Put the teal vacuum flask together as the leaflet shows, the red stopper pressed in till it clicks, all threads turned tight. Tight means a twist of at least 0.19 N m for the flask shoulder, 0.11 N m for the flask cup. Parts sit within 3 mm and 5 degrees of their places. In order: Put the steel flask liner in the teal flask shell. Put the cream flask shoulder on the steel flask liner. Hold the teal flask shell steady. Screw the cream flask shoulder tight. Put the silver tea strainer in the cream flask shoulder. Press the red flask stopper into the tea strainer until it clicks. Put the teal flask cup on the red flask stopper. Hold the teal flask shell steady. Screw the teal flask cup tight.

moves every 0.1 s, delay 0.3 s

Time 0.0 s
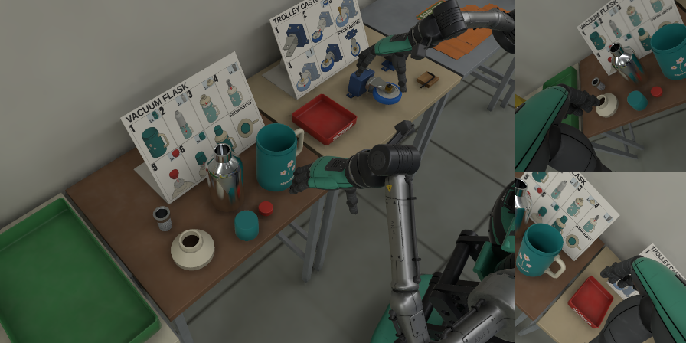C552 R577678466499600500418499557096t515488623i521606624m504606625r487607622l472604602e665663495 L537681380501600500582499443096t515512623i521394624m504394625r487393622l472396602e567680296

hold
R501497500 L501497500
R501490499e500494499 L501490499e498497503
R501481499e500487497 L501482499e498491504
R501474499501500501500e500482496 L501475499500500501500e497487507
R502476499e500482496 L502475499e497487508
R501476500e502479496 L501476500e499485506
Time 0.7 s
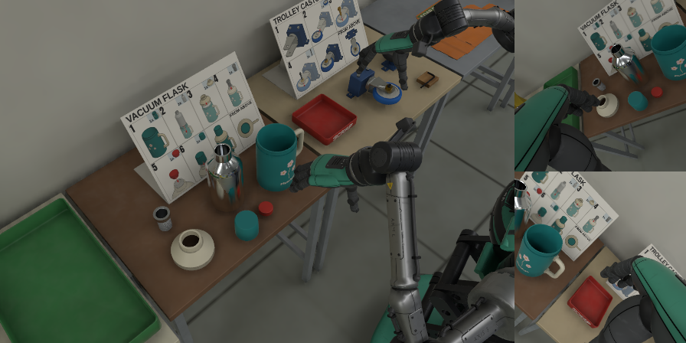C552 R578675466499600500418499557096t515488623i521606624m504606625r487607622l472604602e665662494 L537678380501600500582499443096t515512623i521394624m504394625r487393622l472396602e567680297

R500479500e502478496 L500478501e500483504
R499480500e502479497 L499480501e501483503
R499480501e502479497 L499479500e500483504
R499478501e502479497 L499478500e500483504
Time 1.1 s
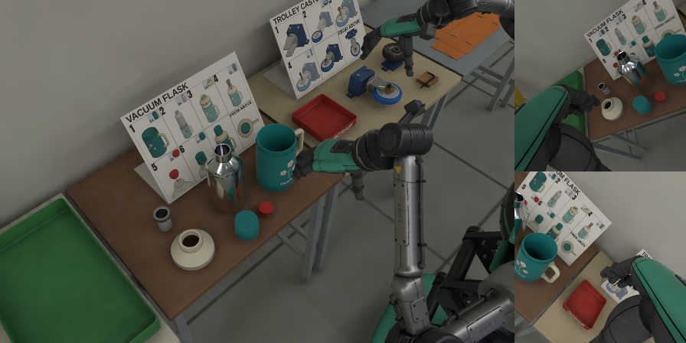C552 R578666466499600501418498557096t515488623i521606624m504606625r487607622l472604602e665654493 L537668379500600500582500443096t515512623i521394624m504394625r487393622l472396602e566673300

R500480500e501480497 L500480501e500484504
R500483500499500500500e501482498 L500483501e500487505
R499487500e502483499 L499487500e501488502
R499494501 L499494501500500499500e500496503
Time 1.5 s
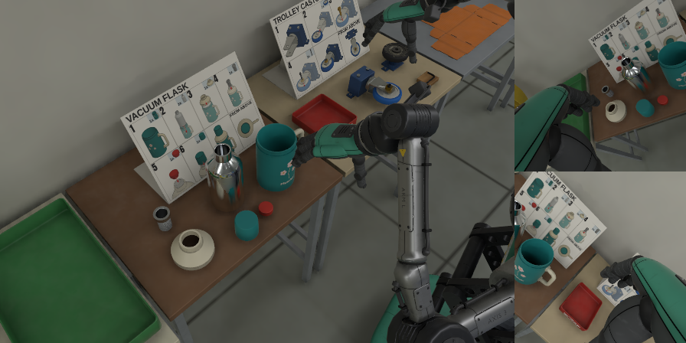C552 R578655466499600501418498557096t515488623i521606624m504606625r487607622l472604602e666644491 L537658380500600500582500443096t515512623i521394624m504394625r487393622l472396602e566666302

hold
hold
hold
hold
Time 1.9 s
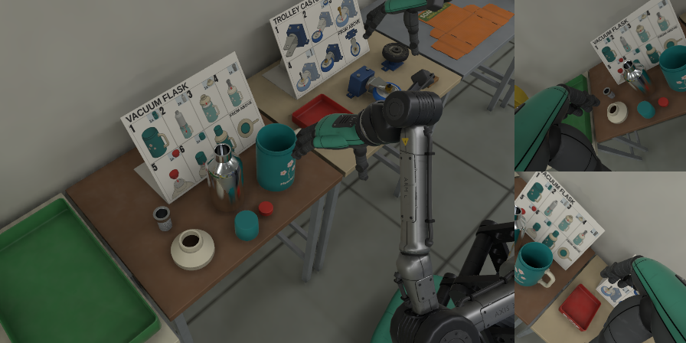C552 R578651466499600500418499557096t515488623i521606624m504606625r487607622l472604602e667638491 L537654380501600500582499443096t515512623i521394624m504394625r487393622l472396602e566661303

hold
hold
Ri501500500m501500500r500484501l500495502
Ri502500500r500456492l502471507
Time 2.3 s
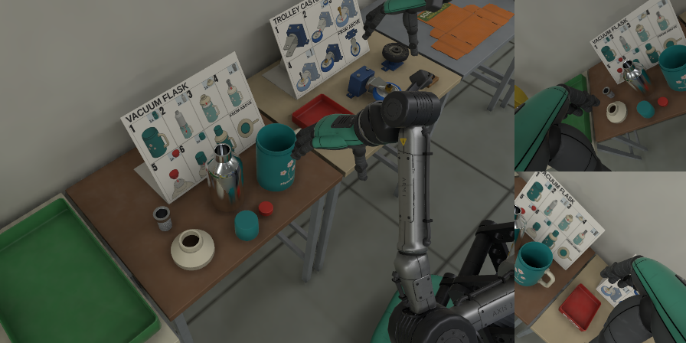C552 R577651466499600500418499557096t515488623i521606624m504606625r487607622l472604602e667638491 L536654380501600500582499443096t515512623i521394624m504394625r487393622l472396602e566662304

Rm502500500r502437465l506442492
Ri502500500r503451448l507440464
Rr503476456l505465455
Rr501496478l501492466
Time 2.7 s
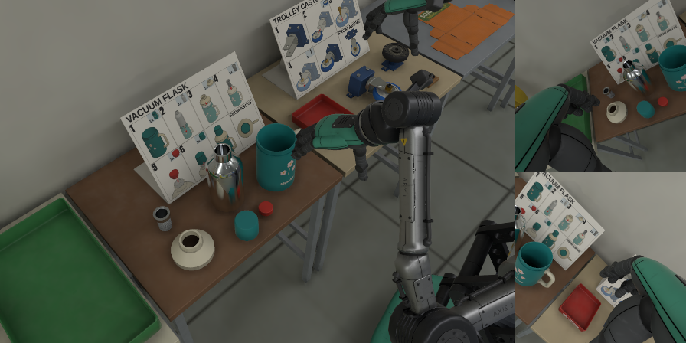C552 R577651466499600500418499557096t515488623i522605624m505606625r487577620l473587608e667638491 L537654380501600500582499443096t515512623i521394624m504394625r487393622l472396602e566662304

Rl500501488
Rr500501496l501500494
Lt500502500i500497499m500499500
Rr500500498l500500498 Lt500509496i500489495m500493497r500497498l500499499
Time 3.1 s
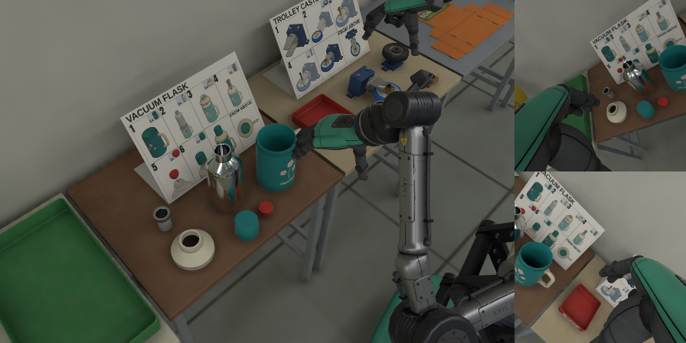C552 R578651466499600500418499557096t515488623i524605624m506606625r490540570l478539564e667638491 L537654380501600500582499443096t515512623i521394624m504394625r487393622l472396602e566662304

Rr500500499l500500499 Lt500517490i500481488m500485490r500489494l499493495
Lt501520487i500481487m500483488r500485491l499489492
Lt504517487i500489490m500483487r500484488l498481484
Lt500509491i500492492m500489491
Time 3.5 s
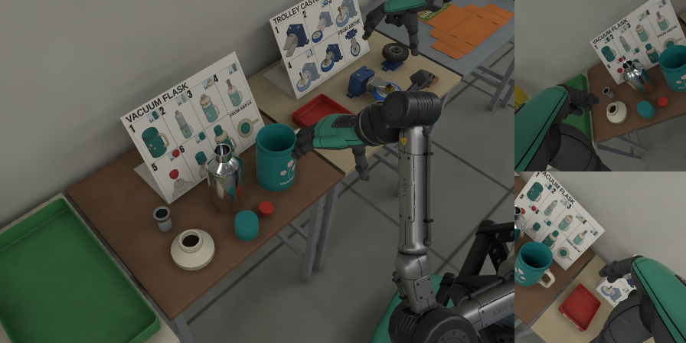C552 R577651466499600500418499557096t515488623i524605624m506606625r490540567l479539560e667638491 L537654380501600500582499443096t515517621i521389622m504390624r487392621l472396602e566662304

Lt502504495r500493494
Lt497501499r500494495l499496495
Lt498500499m500499499l499496495
Lt498500500l499497496 B502503499
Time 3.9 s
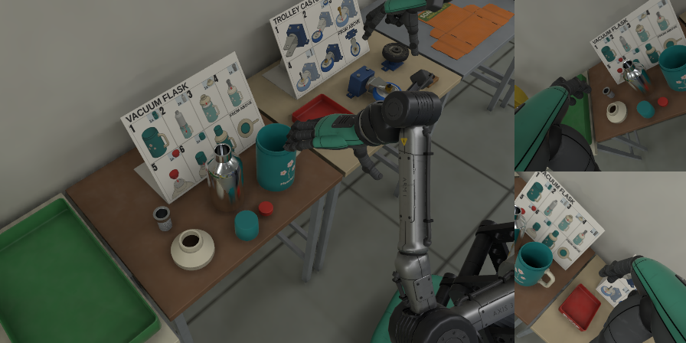C552 R577651466499600500418499557096t515488623i524605624m506606625r490540566l479539560e667638491 L537654380501600500582499443096t517536607i521372609m504371610r487375609l470379588e566662304

B507508496
R498500499500500499500 Lr500499500 B512515493
L495502499500500500500 B518522490
B523528488
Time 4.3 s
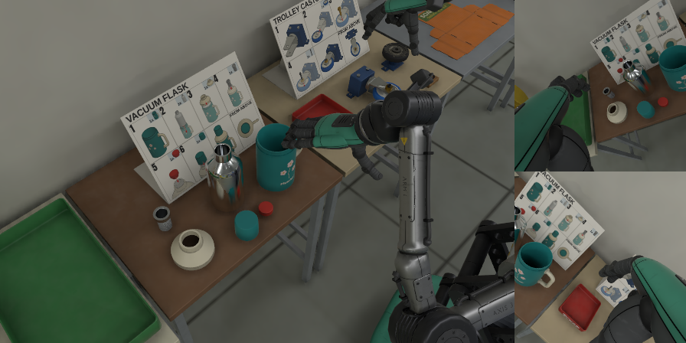C552 R577651466499600500418499557096t515488623i524605624m506606625r490540566l479539560e666638490 L536653380501600500582499443096t515536606i521370607m504370608r487370605l470376585e565662303

B528534485
B532539482
B536543480
B539546479
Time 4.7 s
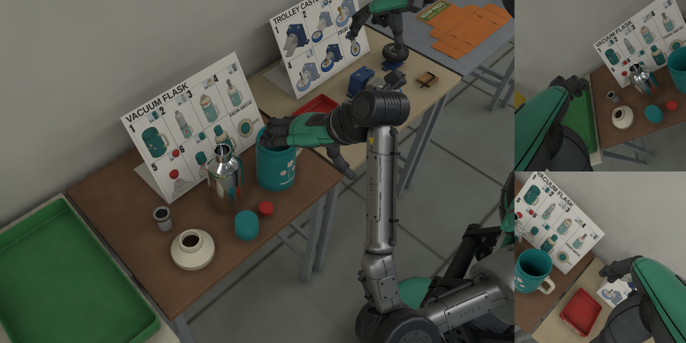C552 R567651465499600500420499560096t515488623i524605624m506606625r490540566l479539560e658638487 L523654381500600500580499440096t515536606i521370607m504370608r487369605l470377586e552662303

B541548478
B542550477
B542551477
B542551478
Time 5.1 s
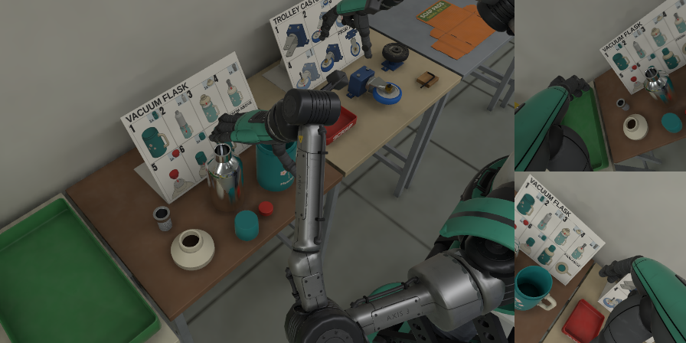C552 R549651465499600500424499565096t515488623i524605624m506606625r490540566l479539560e642638482 L500653383500600500576499435096t515536606i521370607m504370608r487369605l470377586e525662304

B541549478
B539546479
B536542481
B532539483
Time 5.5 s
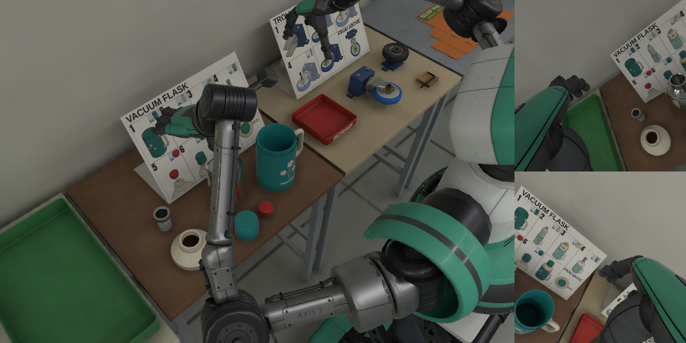C552 R527651465500600500428500569096t515488623i524605624m506606625r490540566l479539560e622638476 L473654387501600500572499430096t515536606i521370607m504370608r487369605l470377586e494662307

B528534484
B523528487
B518522490
L504498500 B512516493
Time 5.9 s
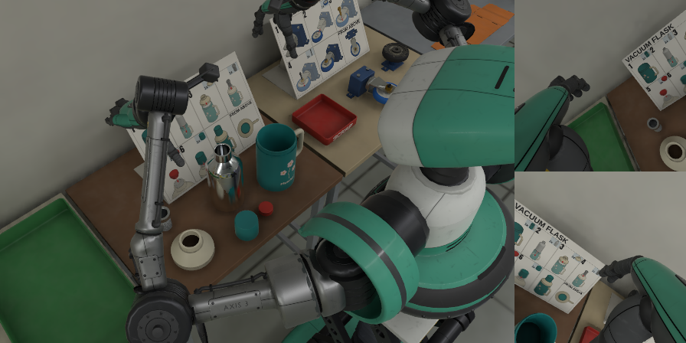C552 R510651468500600500432500573096t515488623i524605624m506606625r490540566l479539560e604638472 L451654392501600499568499426096t515536606i521370607m504370608r487369605l470377586e466662311

B507508496
hold
hold
hold
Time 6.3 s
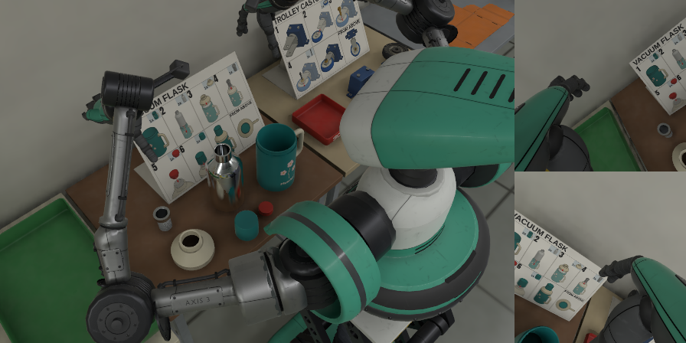C552 R501651469500600500434500575096t515488623i524605624m506606625r490540566l479539560e595638471 L441654395501600500566499425096t515536606i521370607m504370608r487369605l470377586e452662314

hold
hold
hold
hold
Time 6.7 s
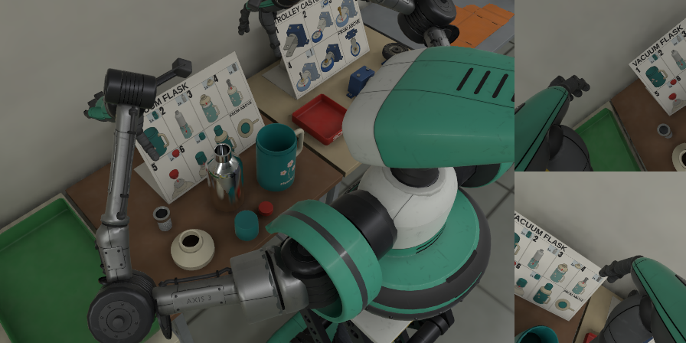C552 R503651469499600500434499575096t515488623i524605624m506606625r490540566l479539560e594638471 L442653395500600500566499424096t515536606i521370607m504370608r487369605l470377586e451662314

hold
hold
hold
R498504498500499500500t500505501i500492501m500494500 L499500506503499500500
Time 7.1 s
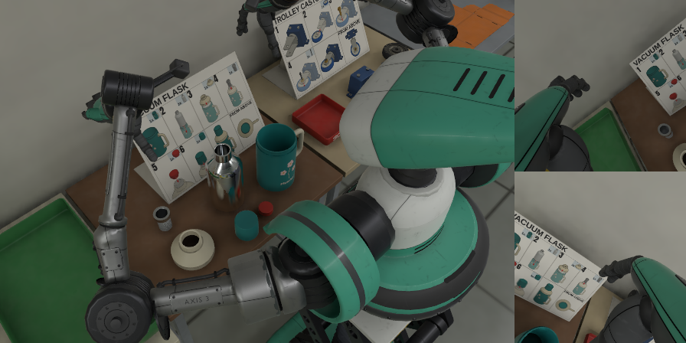C552 R502651469500600500434500575096t515488623i524605624m506606625r490540566l479539560e594638471 L441654395501600500566499424096t515536606i521370607m504370608r487369605l470377586e451662314

R496509496500498500500t500511501i500486501m500489500 L497501514506497500500
R492518493500497500500t500511501i500486501m500488500 L496501524511494500500
R488526490500495500500t500513500i500489500m500488500 L495501535517492500500
R484537486500493500500t500507500i500496500m500490500 L493502545524489500500
